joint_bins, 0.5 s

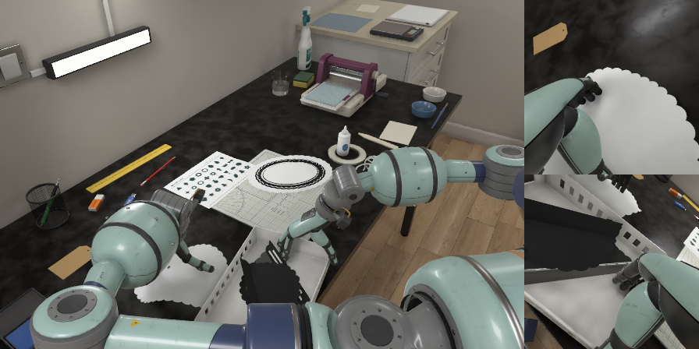R joints 84 1 -93 87 -104 61 -156, 451 174 30, -14 -14 -98, 42 89 -19, 96, tips 16 -11 123, 21 106 124, 4 104 125, -13 107 122. L joints 101 81 -111 106 76 -74 86, 460 457 33, -17 -38 -91, -51 -76 41, 96, tips 15 36 106, 21 -130 107, 4 -129 109, -12 -131 105. Torso joints 279. Camera -210 395 773, 80 -14 -59, -18 -98 -1

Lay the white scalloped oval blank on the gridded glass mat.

128 128 128 129 128 128 129 255 128 128 128 128 128 128 128 130 128 128 128 128 132 124 129 136 121 112 135 255 128 118 136 128 138 136 127 139 135 128 138 136 128
